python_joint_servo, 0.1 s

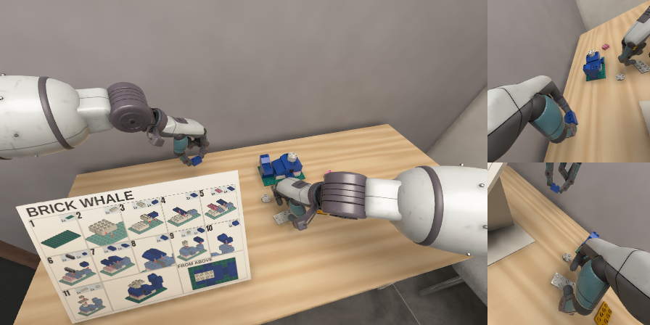R joints 108 50 -104 129 37 -54 59, 570 -52 35, -1 0 -100, 80 60 -1, 22, tips 24 28 133, 25 88 135, 8 54 93. L joints 117 71 -99 121 69 -46 23, 654 257 133, 1 0 -100, -83 56 -1, 13, tips 21 -34 153, 23 -80 154, 9 -56 79. Torso joints 402. Base. Head 11 46. Camera 226 15 594, 68 13 -72, 19 -98 0
right.servo_j([1.884, 0.880, -1.815, 2.260, 0.653, -0.946, 1.029])
right.gripper.move(0.022)
right.move_thumb(0.024, 0.028, 0.133)
right.move_index(0.025, 0.088, 0.135)
right.move_middle(0.008, 0.054, 0.093)
left.servo_j([2.046, 1.244, -1.724, 2.121, 1.200, -0.799, 0.409])
left.gripper.move(0.013)
left.move_thumb(0.021, -0.034, 0.153)
left.move_index(0.023, -0.080, 0.154)
left.move_middle(0.009, -0.056, 0.079)
torso.move(0.402)
base.move(0.000, 0.000, 0.000)
head.move(0.189, 0.807)

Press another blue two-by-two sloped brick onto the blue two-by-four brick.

right.servo_j([1.882, 0.881, -1.816, 2.259, 0.652, -0.943, 1.029])
right.move_index(0.025, 0.088, 0.136)
left.servo_j([2.053, 1.116, -1.731, 2.074, 1.259, -0.782, 0.320])
left.gripper.move(0.000)
left.move_thumb(0.023, -0.055, 0.147)
left.move_index(0.026, -0.060, 0.148)
head.move(0.186, 0.808)
